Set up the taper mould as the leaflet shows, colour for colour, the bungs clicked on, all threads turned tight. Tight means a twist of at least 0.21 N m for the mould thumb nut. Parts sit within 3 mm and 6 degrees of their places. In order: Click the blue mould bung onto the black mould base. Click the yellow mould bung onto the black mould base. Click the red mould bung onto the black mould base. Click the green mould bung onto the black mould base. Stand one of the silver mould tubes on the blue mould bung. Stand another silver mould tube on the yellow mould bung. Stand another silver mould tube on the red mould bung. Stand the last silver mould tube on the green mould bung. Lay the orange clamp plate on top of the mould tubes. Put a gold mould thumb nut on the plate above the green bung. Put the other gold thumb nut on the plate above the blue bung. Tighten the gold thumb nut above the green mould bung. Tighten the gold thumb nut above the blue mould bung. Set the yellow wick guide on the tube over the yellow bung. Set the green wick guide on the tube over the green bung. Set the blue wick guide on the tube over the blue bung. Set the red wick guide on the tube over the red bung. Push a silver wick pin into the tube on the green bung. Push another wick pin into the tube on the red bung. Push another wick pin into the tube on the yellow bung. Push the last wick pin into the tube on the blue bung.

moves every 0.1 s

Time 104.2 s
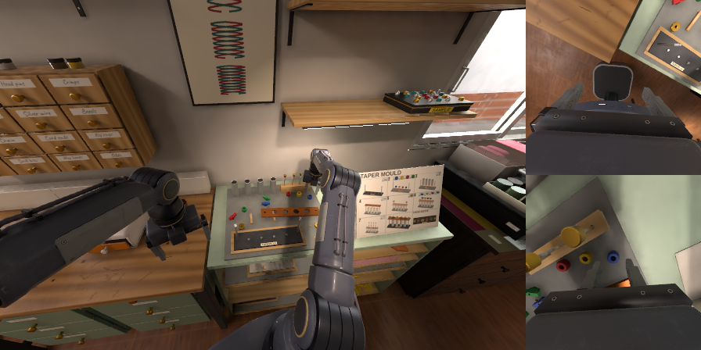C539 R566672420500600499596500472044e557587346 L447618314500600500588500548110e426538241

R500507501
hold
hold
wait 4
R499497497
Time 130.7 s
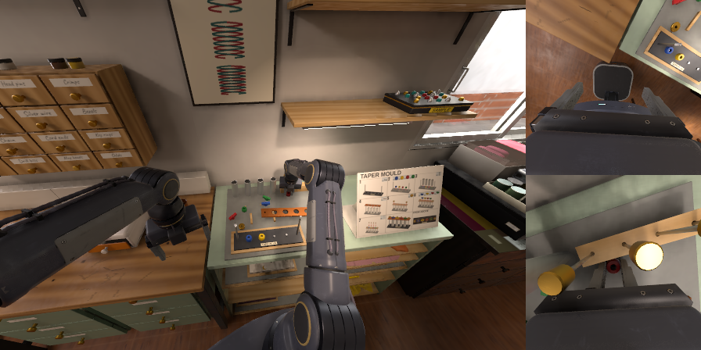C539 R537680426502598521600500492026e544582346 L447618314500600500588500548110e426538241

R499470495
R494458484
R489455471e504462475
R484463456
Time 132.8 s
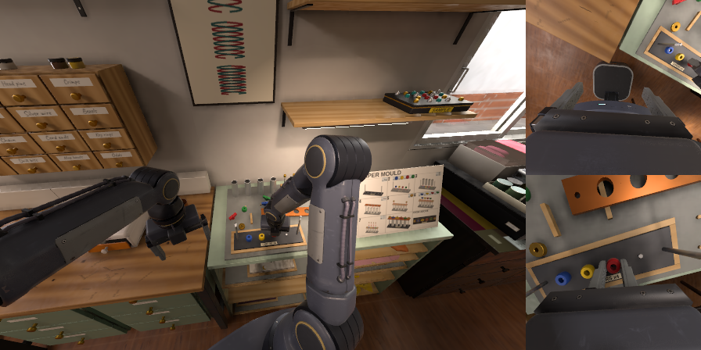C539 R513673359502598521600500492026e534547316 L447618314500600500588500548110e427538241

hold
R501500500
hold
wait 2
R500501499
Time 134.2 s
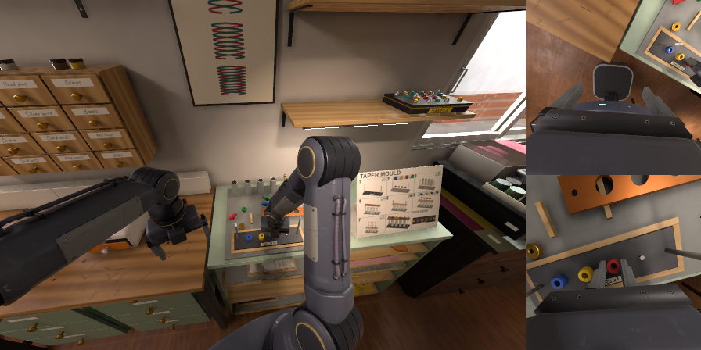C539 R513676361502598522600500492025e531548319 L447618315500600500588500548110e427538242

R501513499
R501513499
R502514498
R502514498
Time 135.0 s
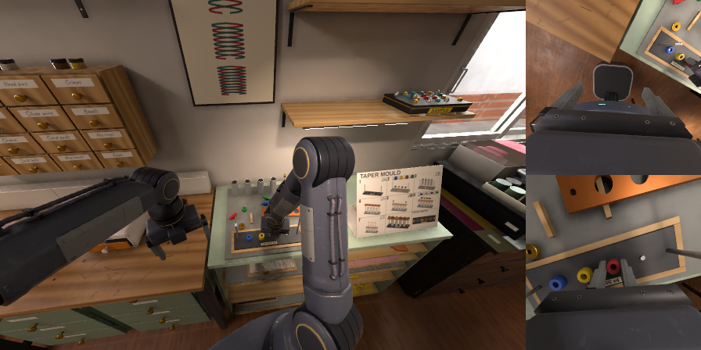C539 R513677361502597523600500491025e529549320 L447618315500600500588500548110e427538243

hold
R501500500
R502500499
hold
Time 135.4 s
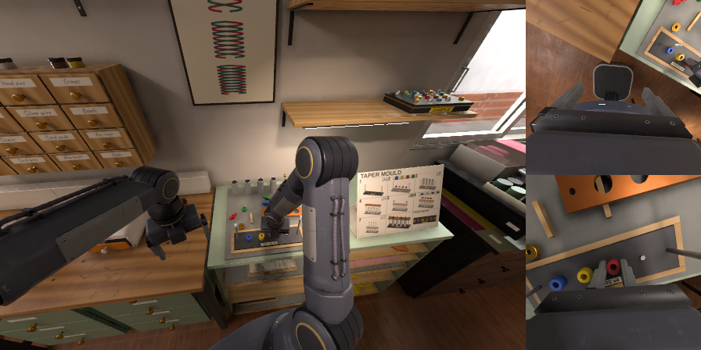C539 R513676360503598522600499491025e530548318 L447618314500600500588500548110e427538241

hold
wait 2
R502500499500500500513
hold
hold
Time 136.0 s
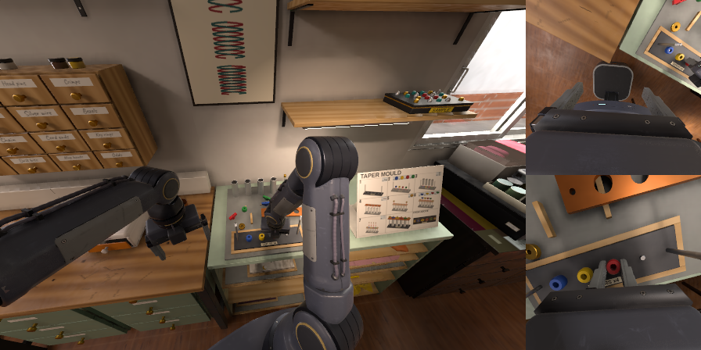C539 R514677360502598522600500491031e530548319 L447618314500600500588500548110e427538241

hold
hold
hold
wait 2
R500499499496500500500
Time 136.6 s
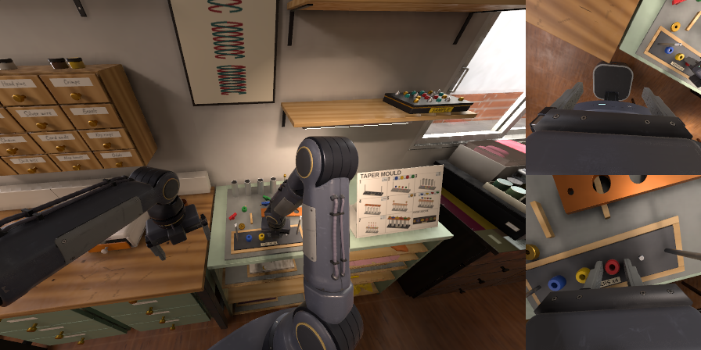C539 R514677360503598521600499491038e530548319 L447618314500600500588500548110e427538241

R499498499491500500500
R500497499488500501500
R499497498486500502500
R499497498485500502500
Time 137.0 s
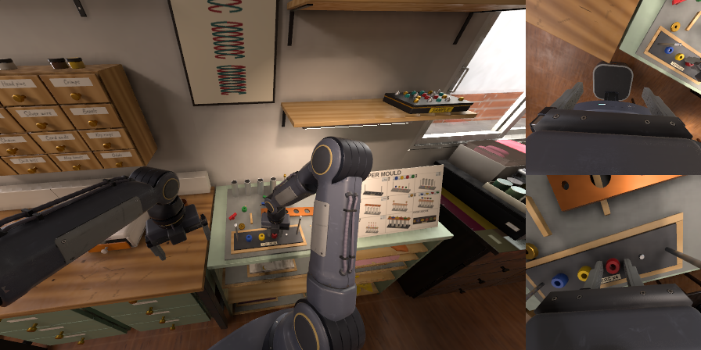C539 R514676359501600505600499491038e539552323 L447618314500600500588500548110e426538241

R499499498485500502500
R499500498487500502500
R499501498490500501500
R499502498495500500500
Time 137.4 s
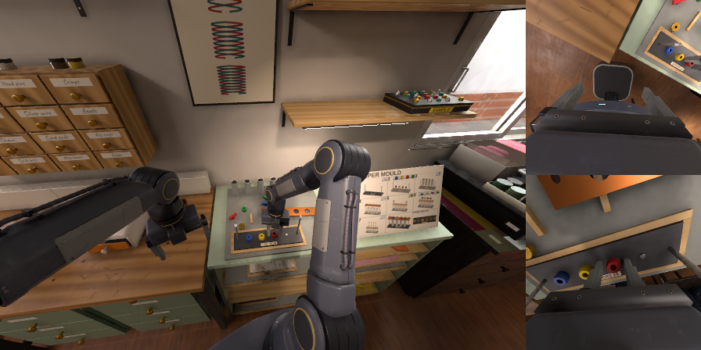C539 R513676359499599484600500491038e543557328 L447618314500600500588500548110e426538241

R500502498
R500500499500500500500
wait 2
R500500499500500500477
hold
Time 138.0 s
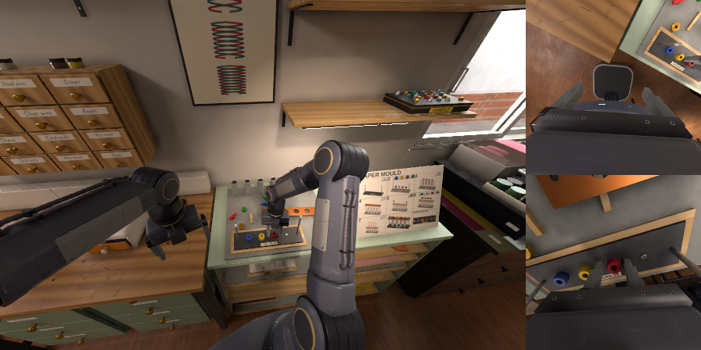C539 R513677359499599484600500491038e543557329 L447618314500600500588500548110e427538241

hold
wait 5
R500498499
R500497500
R500496500
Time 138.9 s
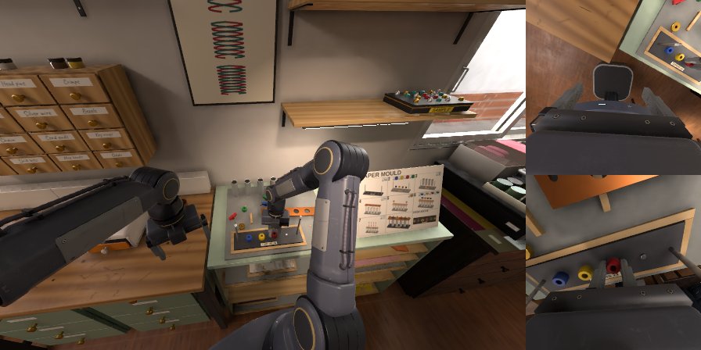C539 R513677359499599484600500491025e543557329 L447618314500600500588500548110e427538241

R500494500
R500499499
hold
hold
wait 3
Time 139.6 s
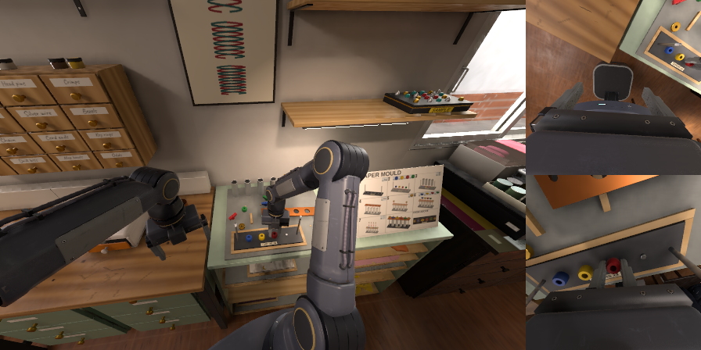C539 R513677359499599484600500491025e543557329 L447618314500600500588500548110e427538241

R500499499503500499500
R500499499507500499500
R500499499509500499500
R500499499509500499500
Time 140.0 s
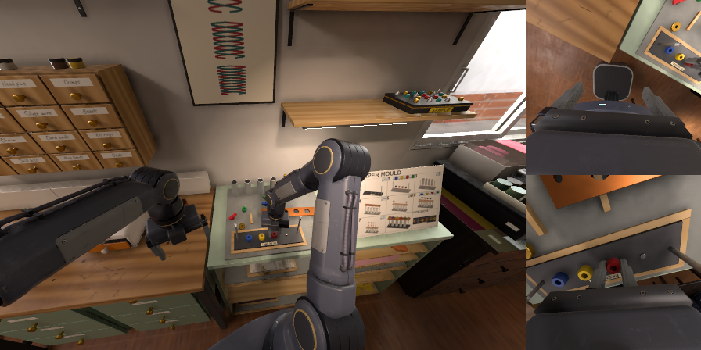C539 R513677359500600494600499491025e542555327 L447618314500600500588500548110e427538242

R500499499507500499500
R500499499505500500500
R499499499503500500500
hold
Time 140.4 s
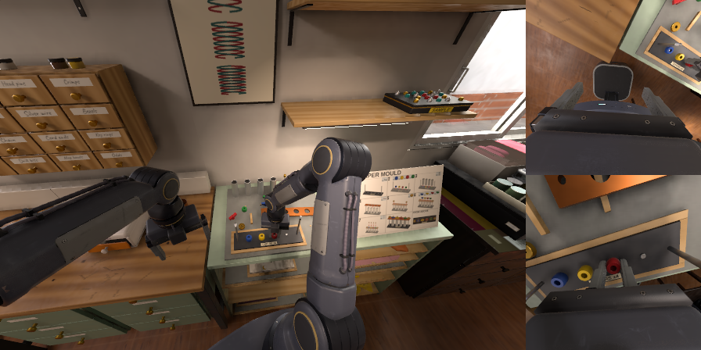C539 R513677359500600500600500491025e540553324 L447618314500600500588500548110e426538241

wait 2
R500502499
R500505499
R500508499
R500511499
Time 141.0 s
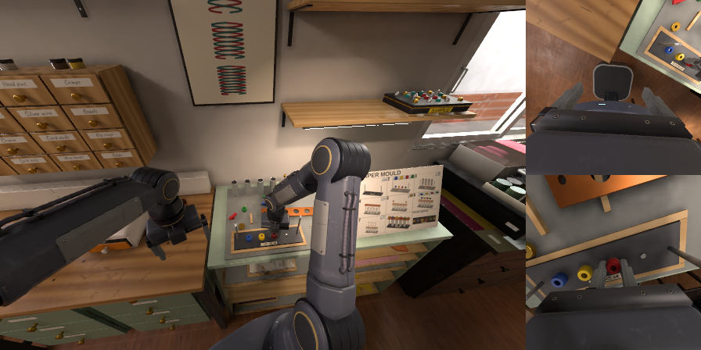C539 R513677359501600500600499491025e540553325 L447618315500600500588500548110e427538242

R500513498
R501514498500500500500
R501515498
hold
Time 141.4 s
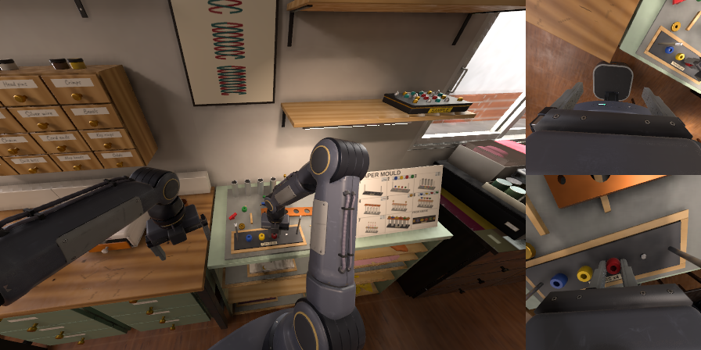C539 R513678360501600501600499491025e539553326 L447618315500600500588500548110e427538242

R502514497
R502515497
R502515497
R502515497
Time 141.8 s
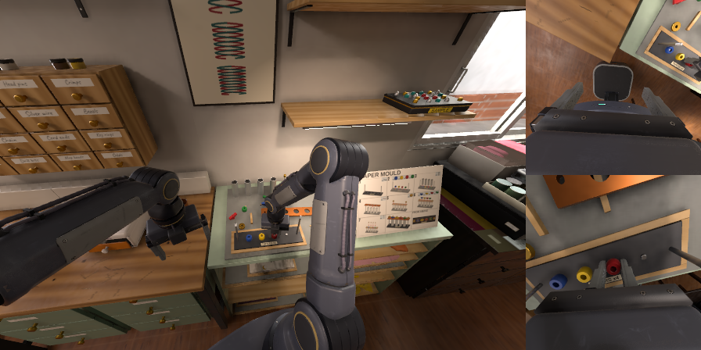C539 R513678360500600501600500491025e539554326 L447618315500600500588500548110e427538242

hold
hold
R501499499
R502498498
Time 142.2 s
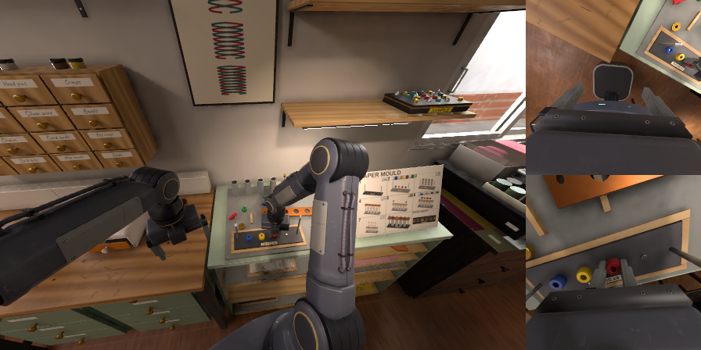C539 R513678359500600501600500491025e540553325 L447618314500600500588500548110e427538242

R502498497
hold
hold
hold
R500499499500500500500
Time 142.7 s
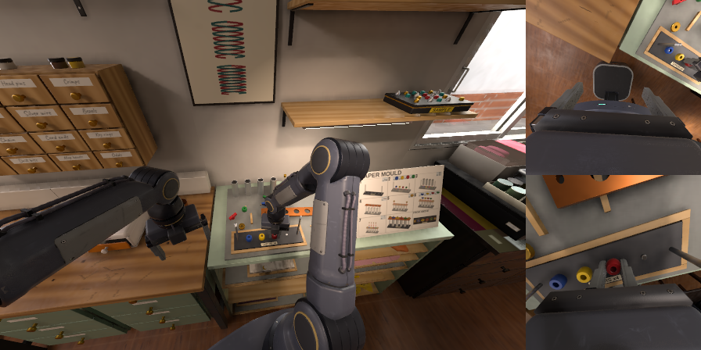C539 R513678359500600501600500491025e540553325 L447618314500600500588500548110e427538241

hold
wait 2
R501499499500500500513
R501498498
R502498497500500499500
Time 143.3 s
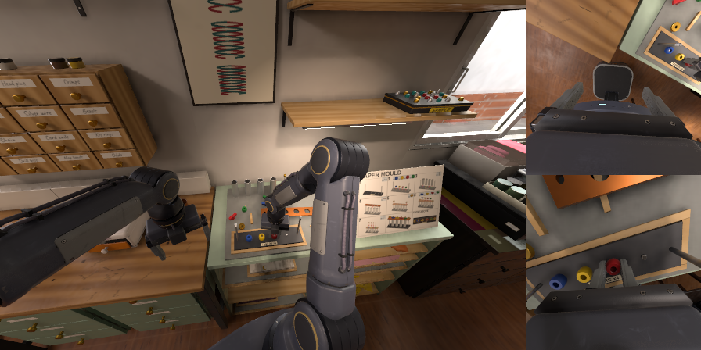C539 R513678359500600501600500491025e540553325 L447618314500600500588500548110e427538241

R502497497
hold
hold
hold
hold
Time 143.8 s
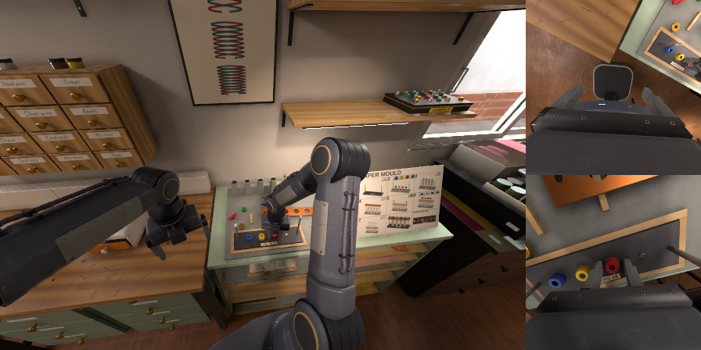C539 R514677358501600501600499491038e540553324 L447618314500600500588500548110e427538241

R500488499
R498476501500499500500
R490472510500496500500
R480475521500494500507
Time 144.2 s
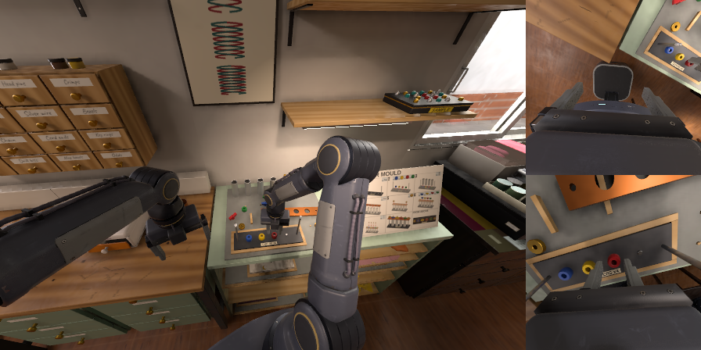C539 R512669361501600501600499494038e541550321 L447618314500600500588500548110e426538242

R469482533499491500500
R460488542499487500500
R456496545500485501500
R457501544500484501500
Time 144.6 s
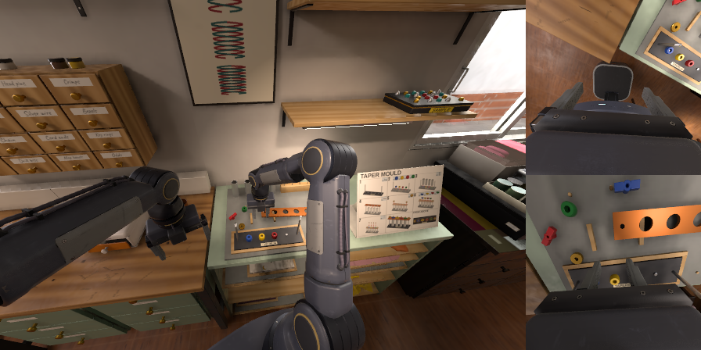C539 R498664375501600500600499508045e534557329 L447618314500600500588500548110e427538241

R460505542500485500500
R465508537501488500500
R470511531501492501500
R476512524501494501500
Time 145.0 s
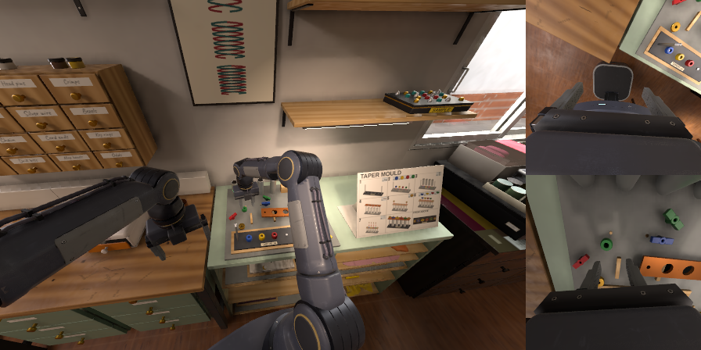C539 R482667393500600499596500529045e523571340 L447618314500600500588500548110e427538241

R487513513
R495512505501499500500
R500507501
hold
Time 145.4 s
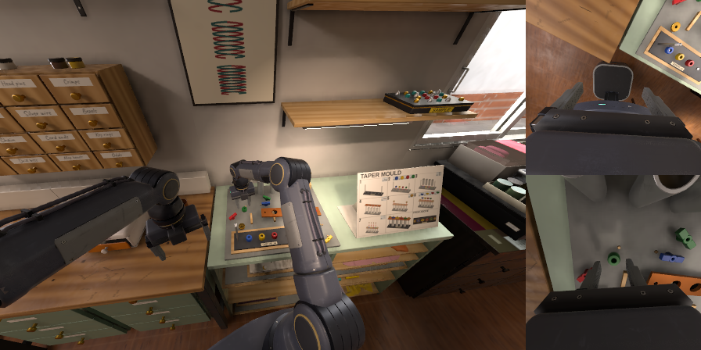C539 R477673398500600499595500532045e519577343 L447618314500600500588500548110e427538241

hold
hold
hold
R500507499500499500500
R500515499
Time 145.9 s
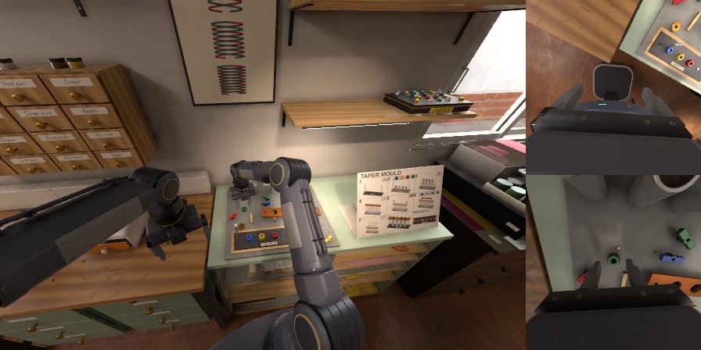C539 R477674398500600500594500533045e519578344 L447618314500600500588500548110e427538241

R500516499
R500512499500500500470
R500507499
hold
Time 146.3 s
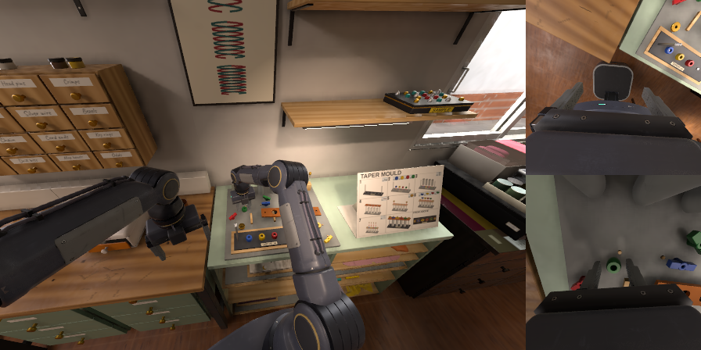C539 R477680398500600499594500533045e518581345 L447618314500600500588500548110e427538241

hold
hold
hold
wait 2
R501487499500499500500
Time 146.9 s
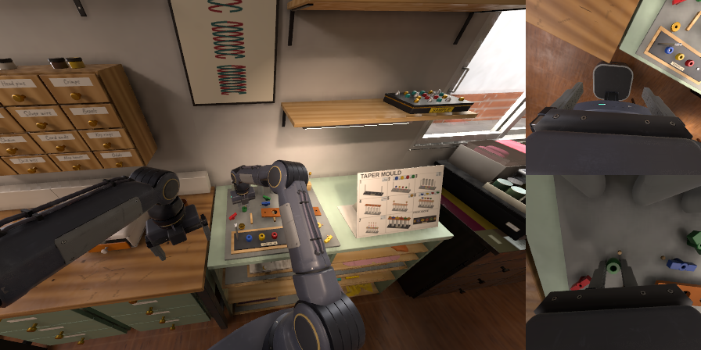C539 R477680398500600499594500533026e518581345 L447618314500600500588500548110e427538241

R503473497500496500500
R509459492501490500500e517476490
R519455484500484500500
R533462475500478500500
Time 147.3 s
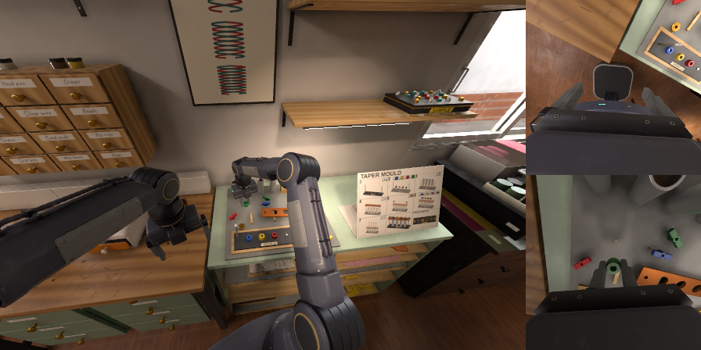C539 R480667396500600500590500543026e526570340 L447618314500600500588500548110e427538241

R543475467499474500500
R549488463499471500500
R551499462500470499500
R551507461500470499500
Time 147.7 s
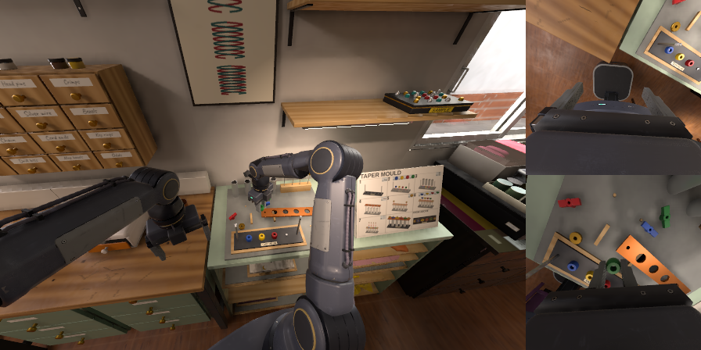C539 R501659380500600500561500579026e543557329 L447618314500600500588500548110e427538241

R548511462499472499500
R543515466499476500500
R538518471500480500500
R530519476500486500500
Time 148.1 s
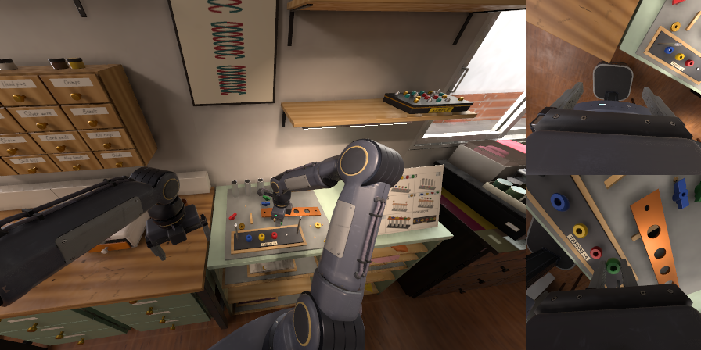C539 R520665366500600500529500596026e554553320 L447618314500600500588500548110e426538241

R523518481500490500500
R513516489500494499500
R505513495
R500507499
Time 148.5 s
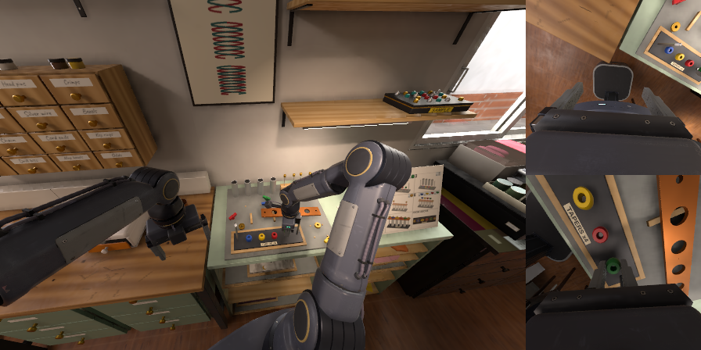C539 R527673361501600500519500598026e556554321 L447618314500600500588500548110e426538241

R500502499500500500500
hold
hold
hold
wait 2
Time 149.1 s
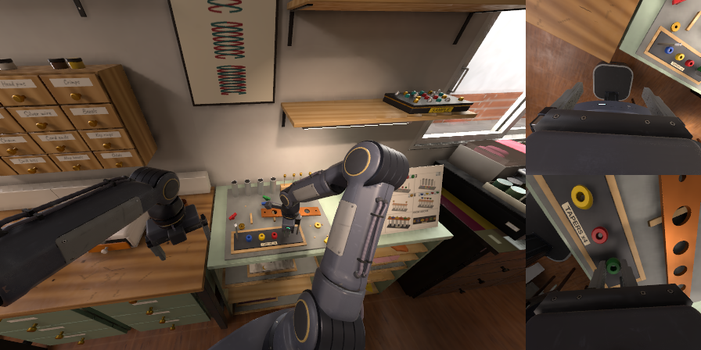C539 R527674361501600500519500598026e557554321 L447618314500600500588500548110e426538241

R499502499
R499505499
R499506499
R500506499
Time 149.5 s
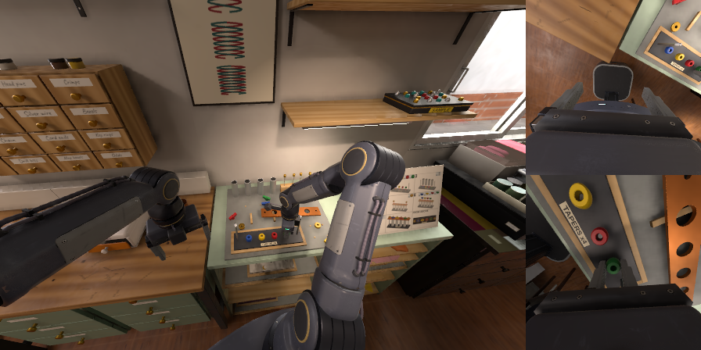C539 R527676360501600499519500598026e556555323 L447618314500600500588500548110e426538241

R499506500
R500508499
R500510499
R500512499
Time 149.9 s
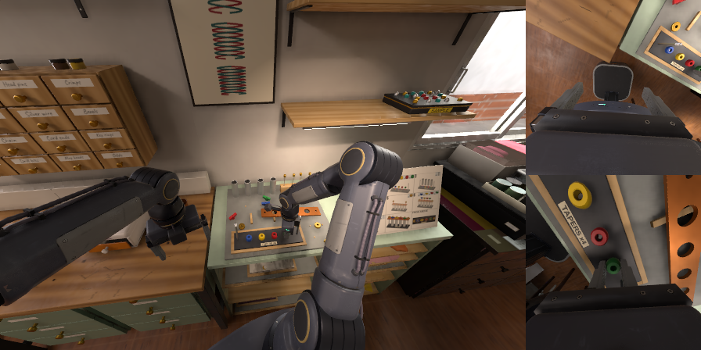C539 R527677361501600500519500598026e556556324 L447618315500600500588500548110e427538242

R500513499
R501514498
R501514498
R501514498499500500500
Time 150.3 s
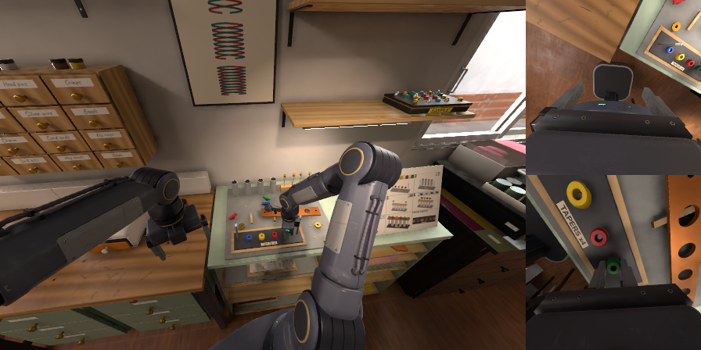C539 R527677361501600500519499598026e556556325 L447618315500600500588500548110e427538242

R501514497
R501515497499500500500
R502515497
hold
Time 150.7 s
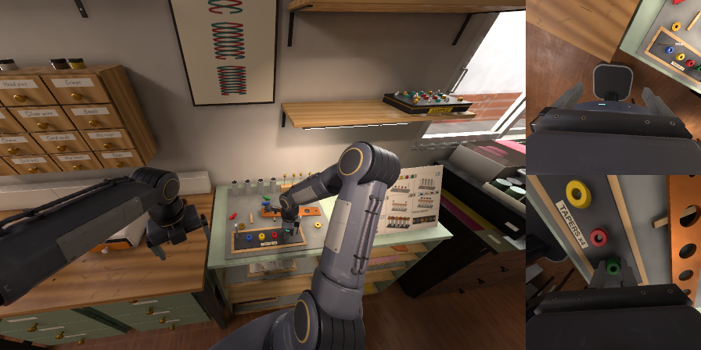C539 R527678361501600500519500598026e556556325 L447618315500600500588500548110e427538242

R502514497
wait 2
R501499499
R501498497
R501498497499500500500
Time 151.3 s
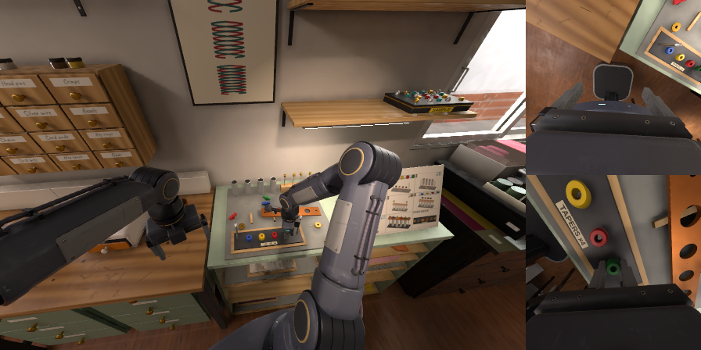C539 R527678360501600500519500598026e556556323 L447618314500600500588500548110e427538241

hold
hold
hold
R501499497499500500512
R502500497
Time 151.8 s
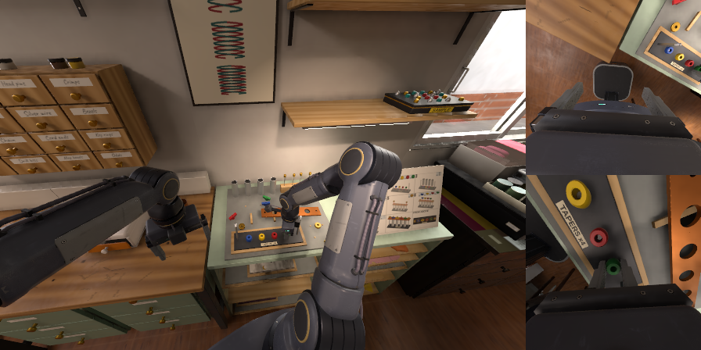C539 R527678360501600500519500598026e556556324 L447618314500600500588500548110e427538241

hold
hold
hold
hold
hold
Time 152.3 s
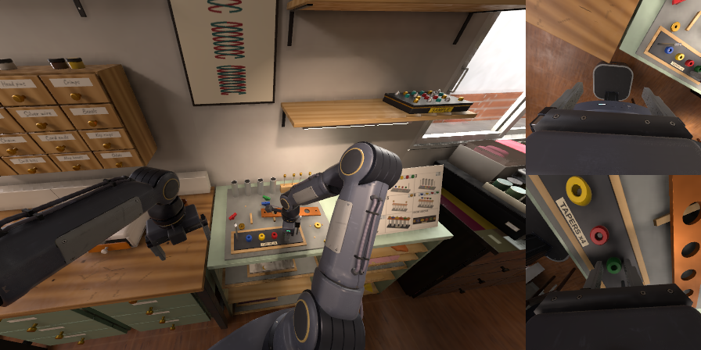C539 R527678360501600499519501598038e556556324 L447618314500600500588500548110e426538241

R499499499
hold
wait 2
R500488499
R498476501500502500500
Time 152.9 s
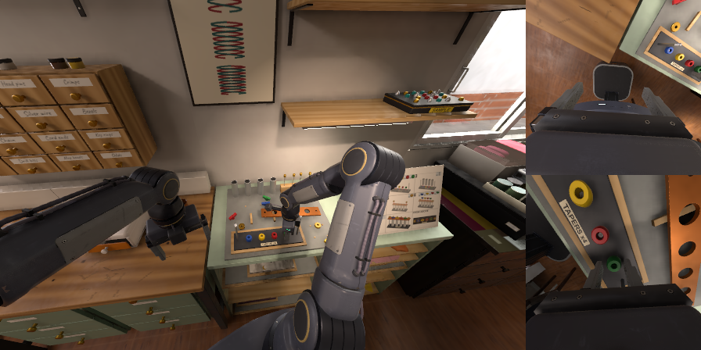C539 R527676360501600499519501598038e556555323 L447618314500600500588500548110e426538241

R490470511501507502500
R481469523501513503500
R472472534502519505500
R466476542503525506516
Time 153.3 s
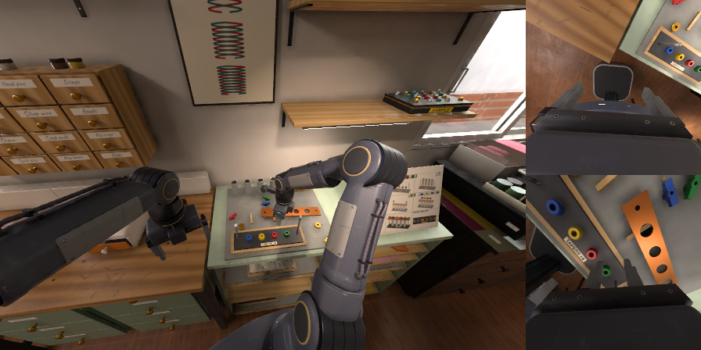C539 R520663370496600501537501593038e555553320 L447618314500600500588500548110e426538242

R463479546504529507500
R463482548505531507500
R463484549507532507500
R464487547508532506500
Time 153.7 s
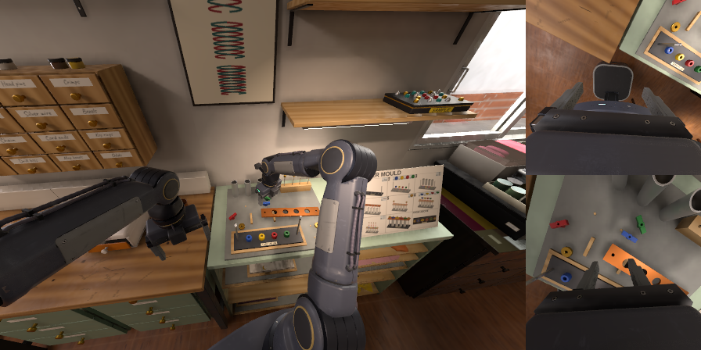C539 R501655394488598514579501562054e546556327 L447618314500600500588500548110e426538241

R464488547508531505500
R467490546507528504500
R470493543507524502500
R473496539506520501500
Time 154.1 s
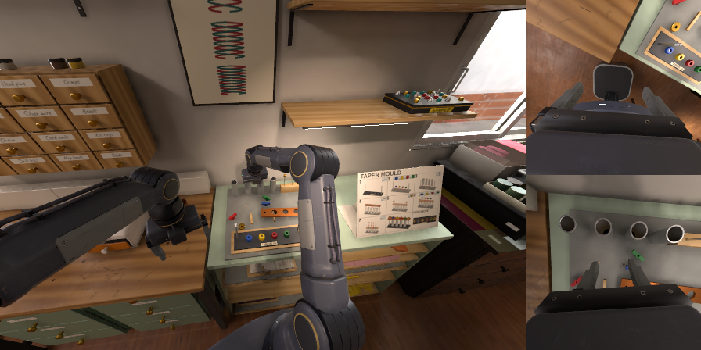C539 R489651412491596526596501530054e531563335 L447618314500600500588500548110e427538241

R478500532505514501500
R483503526504510501500
R490506517503506500500
R495508510502503500500
